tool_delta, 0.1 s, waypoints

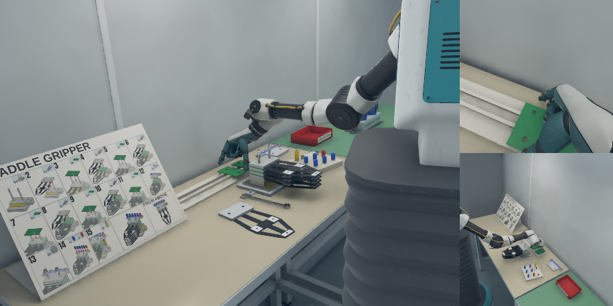R -25 500 1319, -27 90 -33, -77 0 64, 71, tips 15 -13 123, 15 104 124, 7 43 74, -10 40 66, -22 39 59. Base. Camera 1394, -2 33 94, 100 7 0

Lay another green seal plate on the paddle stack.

R500499501500500501501t500500500i500500500m500500499r500500500l500500500 B500500500
